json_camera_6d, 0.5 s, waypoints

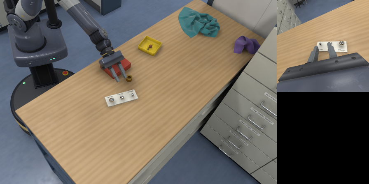R -85 -69 1181, 46 88 14, -77 47 -42, 32. Camera 1883, 10 -57 -81
{"arm": {"position": [-0.085, -0.069, 1.181], "rotation": [0.435, -0.082, -0.897, -0.775, 0.473, -0.419], "gripper": 0.032}}

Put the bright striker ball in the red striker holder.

{"arm": {"position": [-0.107, -0.016, 1.195], "rotation": [0.411, -0.061, -0.909, -0.817, 0.418, -0.397], "gripper": 0.032}}
